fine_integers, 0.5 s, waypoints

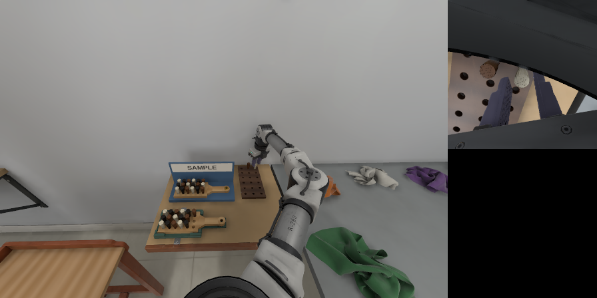R 906 -156 61, 7 4 -100, 55 -83 0, 28. Base. Camera 257 4 648, 80 3 -60, 4 -100 0
90595,-15603,6058,-29840,-9011,-1248,2803,0,0,0

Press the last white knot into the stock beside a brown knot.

90668,-15634,5338,-29855,-9069,-1279,3,-47,-2,0
